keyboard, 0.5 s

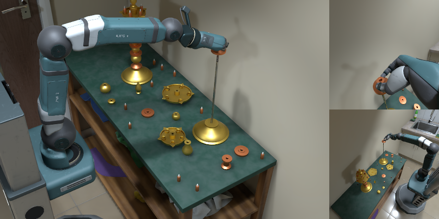R 191 823 1320, 31 64 70, 91 0 -41, 9, tips 15 29 124, 15 62 125, 6 45 63. Base. Camera 1253, 0 65 76, 100 0 0

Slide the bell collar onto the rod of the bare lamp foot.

> f7 w4 x9
